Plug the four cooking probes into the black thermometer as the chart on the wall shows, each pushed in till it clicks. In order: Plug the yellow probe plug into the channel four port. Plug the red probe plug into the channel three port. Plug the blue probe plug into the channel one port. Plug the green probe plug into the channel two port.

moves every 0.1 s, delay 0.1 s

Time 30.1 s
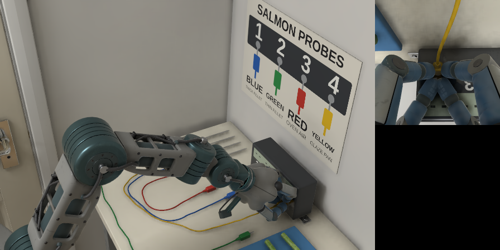C536 R559721476565568533512448585010t500481656i520500657m500510653r490500653e460643426

R499501500t500493500i508500499m500510501r490500501
R497501499t500491501i509500500m500513503r487500503
R494500498t500492502i507500501m500515505r486500505
R492498496500500500500t500496501i502500501m500515505r485500505
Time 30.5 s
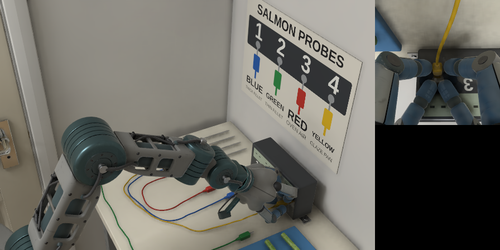C536 R558721476565568533511448585025t500473657i528500656m500518653r482500653e458642425

R488495496t500499500m500514504r486500504
R483491499t500503500i496500500m500505502r496500502
R474489505t500502500i498500500m500498500r503500500
R468489511499499501500t500507497i490500496m500486495r514500495
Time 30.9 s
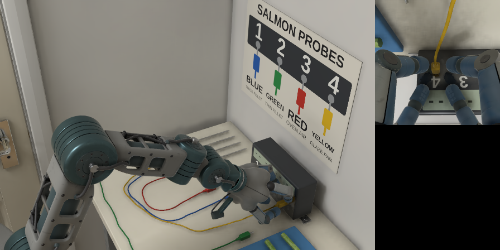C536 R552718475565568534511448584039t500472657i528500657m500531658r470500658e452639423

R463491518t500502499i497500499m500495498r505500498
R460493522499499501500t500507498i489500496m500489496r511500496
R459496524499499501500t500499501i501500501m500501501r500500501
R460498525499499501500t500504499i494500498m500493498r507500498
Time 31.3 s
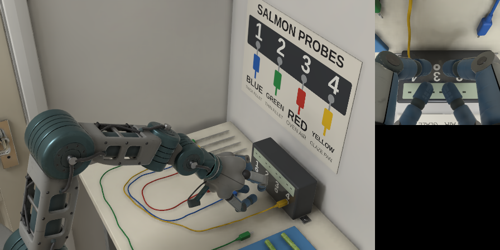C536 R536715482564569534510448585024t500478655i520500655m500521655r480500655e442635423

R460501527500499501500t500496502i506500503m500506503r494500503
R461503527500498501500
R467505522499498501500
R474507516499499501500
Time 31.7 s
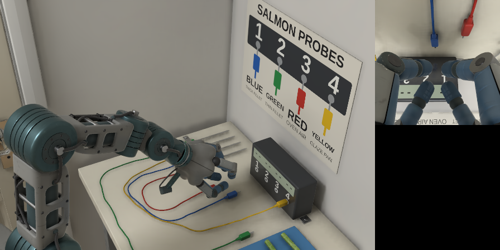C536 R520715493563569535509449585029t500475657i524500657m500524657r477500657e436634425

R482508510
R489508505500499501500r499500500
R495505502500499501500
hold
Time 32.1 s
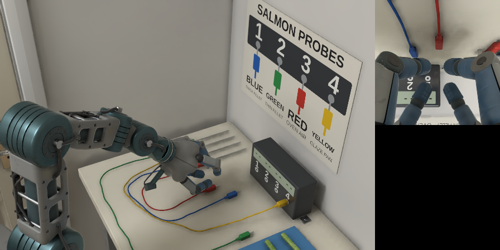C536 R513719496562570536508449586032t500475657i525500657m500525657r475500657e435634427

hold
hold
hold
R503506501
R505512503499500500500
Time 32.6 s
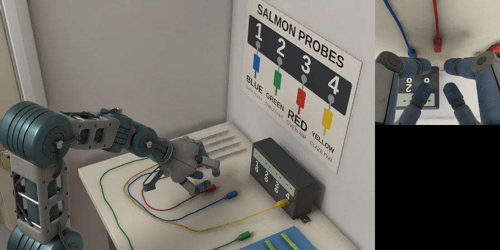C536 R513719496561570536508449586032t500475657i525500657m500525657r475500657e436634427

R506516504e511504511
R505515504
R503514501
R501512501
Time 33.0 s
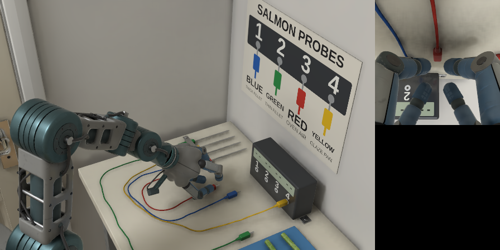C536 R515725498562571535509450586032t500475657i525500657m500525657r475500657e440636432

R500508501
R500504500t500505500i496500500m500495500r505500500
R500503500
R500503500t500505500i495500500m500495500r505500500
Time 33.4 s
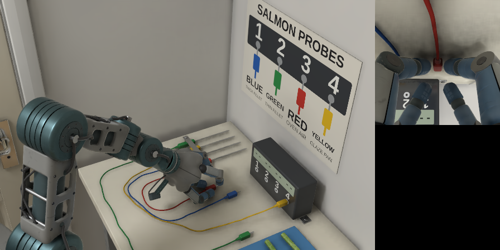C536 R516728498561571535508450586028t500477658i524500657m500524657r477500657e441636433

R500503500t500505500i495500500m500495500r505500500
Rt500501500i499500500m500498500r502500500
Rt500507496i489500494m500489494r511500494
Rt500514492i479500488m500480488r520500488
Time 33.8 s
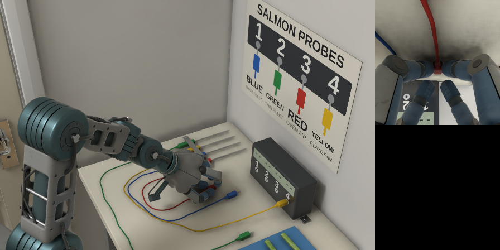C536 R515729498562571535508450586020t500480658i521500658m500519657r481500657e441636434

R501500500t500516491i476500486m500478486r523500486
Rm500484490r516500490
R500499500t500515492i476500486m500485491r515500491
Ri475500485m500485490r515500490
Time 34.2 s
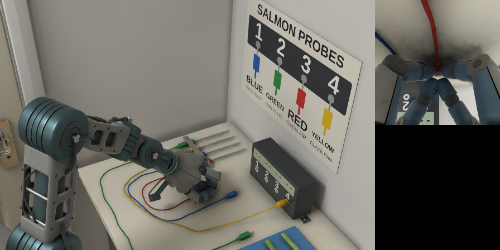C536 R516729498561571535508450586008t500483656i519500656m500509652r491500652e441636434

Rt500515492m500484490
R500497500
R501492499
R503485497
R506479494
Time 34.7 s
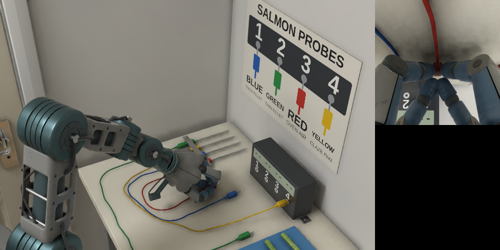C536 R516727498561571535508450586008t500483656i518500656m500509652r491500652e440636432

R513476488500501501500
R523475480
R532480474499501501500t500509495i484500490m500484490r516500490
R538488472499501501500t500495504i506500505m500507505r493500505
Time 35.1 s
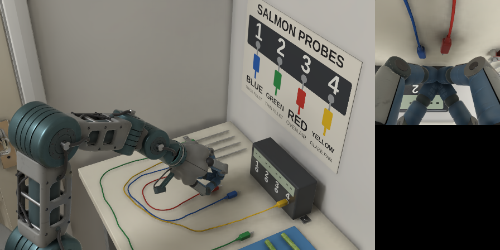C536 R523717492561571534510450586002t500489653i510500652m500509652r491500652e439635425

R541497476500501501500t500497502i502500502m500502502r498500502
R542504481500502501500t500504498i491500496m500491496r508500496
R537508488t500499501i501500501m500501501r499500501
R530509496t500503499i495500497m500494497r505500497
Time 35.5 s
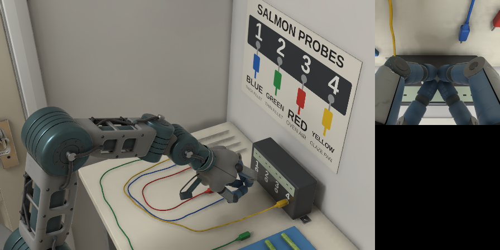C536 R540717482561573532513452587004t500488654i511500654m500511654r489500654e448638425

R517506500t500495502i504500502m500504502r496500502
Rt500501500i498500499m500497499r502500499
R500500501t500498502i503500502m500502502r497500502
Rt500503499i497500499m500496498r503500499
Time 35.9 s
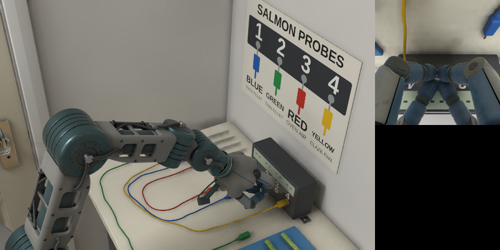C536 R546719482561573532513452587008t500485656i512500655m500512655r488500655e452639427

Rt500496502i506500503m500506502r494500503
Rt500486501i516500502m500516502r484500502
Ri516500502
hold
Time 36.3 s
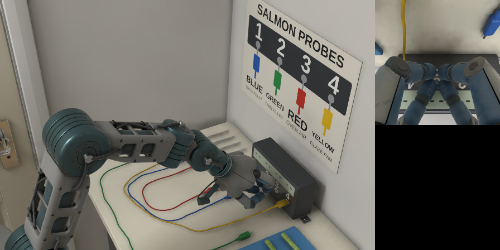C536 R546719482561573532513451587024t500478657i521500657m500521657r479500657e452639427

hold
hold
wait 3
R498497500
R495494499
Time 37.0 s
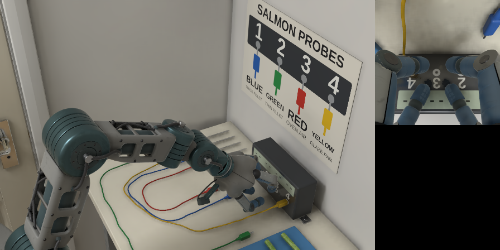C536 R546719482561573532513451587038t500472657i529500657m500529658r471500657e451639427

R488492501
R480491505t500501500i499500500m500498500r501500500
R470492511500501500500t500502499i497500499m500495498r503500499
R462496516500502499500t500507497i489500496m500488495r511500496
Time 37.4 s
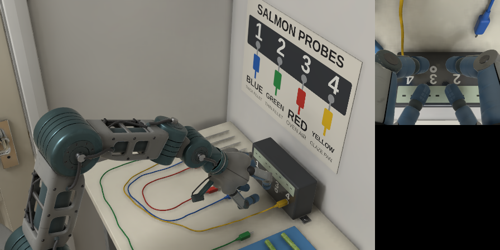C536 R540715483561572532513451586037t500472657i528500657m500528658r472500657e445636425

R458500519500502499500t500502499i496500498m500495498r504500498
R458503521t500506498i491500496m500491496r509500496
R463506519500502500500t500496502i505500502m500505502r495500502
R470508517t500501500i498500500m500499500r502500500
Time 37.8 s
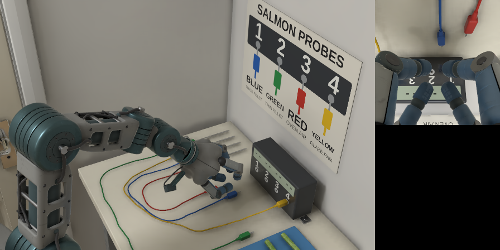C536 R523715491563572531514451586023t500477655i521500654m500519654r479500654e437634426

R478508513500501499500t500496502i506500503m500506503r494500503
R487507508500501499500t500502499i497500499m500497499r503500499
R493505503t500506498i492500497m500491497r508500497
R498503501t500499501i502500501m500502501r498500501
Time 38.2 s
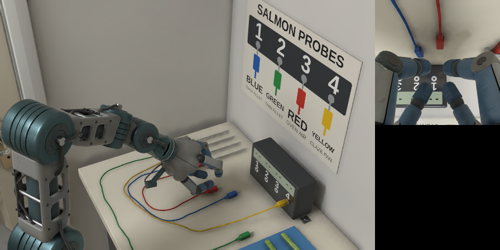C536 R514718495564571530515450585027t500476656i523500656m500521656r478500656e436634429

R500501500t500500501i500500501m500500501r500500501
Rt500496502i507500503m500508503r493500503
hold
R500501500
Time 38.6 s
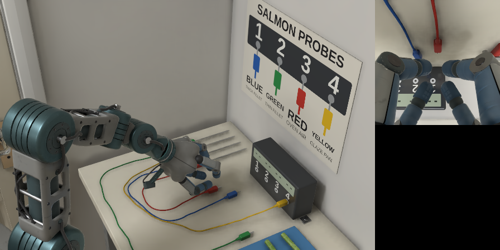C536 R514719496564571530515450585027t500476657i523500656m500522656r477500656e436634429

R502506501
R504512502
R506515503
R505516502
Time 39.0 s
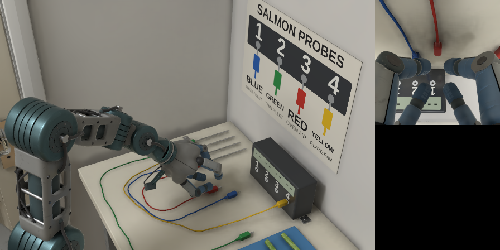C536 R515722496564571530515450585031t500475657i525500657m500525657r475500657e438635432

R503514502501499500500
R501511501
R501507500
R500505500t500504500i496500500m500496500r504500500
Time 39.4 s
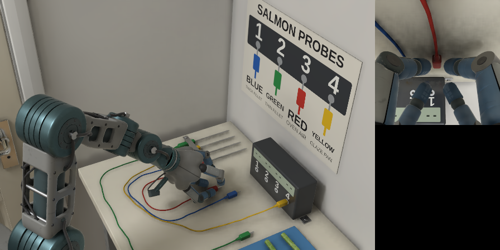C536 R517728497564571531514450585031t500475657i525500657m500525657r475500657e440636435

R500504499
R500503499t500505500i496500500r504500500
R500502500t500505500i496500500m500496500r504500500
Rt500502500i501500500m500496500r504500500
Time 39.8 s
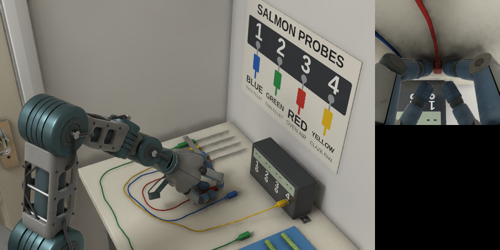C536 R517729497564571531514450585023t500479657i522500657m500521657r478500657e441636436

Rt500499500i501500500m500496500r504500500
Rt500505497i493500497m500494497r506500497
R500500500t500513494i481500491m500485491r516500491
Rt500519490i472500485m500477485r524500485
